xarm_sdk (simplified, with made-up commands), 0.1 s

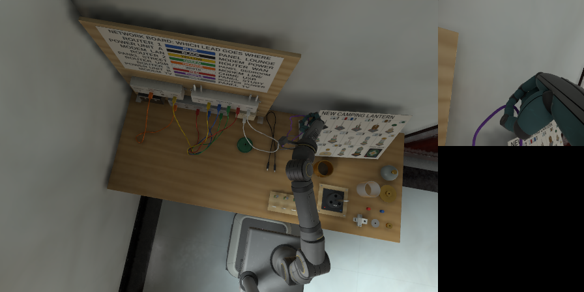R 613 126 514, 69 20 -69, 61 -67 42, 0, tips 14 34 89, 16 41 91, 5 38 53. Base. Camera 292 380 1356, 19 2 -98, 19 -98 1
arm.set_servo_cartesian([612.6, 125.7, 514.3, 148.6, -35.6, 62.1])
arm.set_gripper_position(0)
arm.move_thumb(14.5, 33.6, 89.4)
arm.move_index(16.4, 40.9, 91.0)
arm.move_middle(5.3, 38.0, 52.5)
base.move(0.0, 0.0, 0.0)

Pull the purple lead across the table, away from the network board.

arm.set_servo_cartesian([612.6, 125.7, 514.4, 148.7, -35.6, 62.1])
arm.move_thumb(16.5, 46.9, 81.4)
arm.move_index(19.3, 27.8, 80.5)
arm.move_middle(5.3, 37.5, 53.0)
base.move(0.0, -0.1, 0.0)
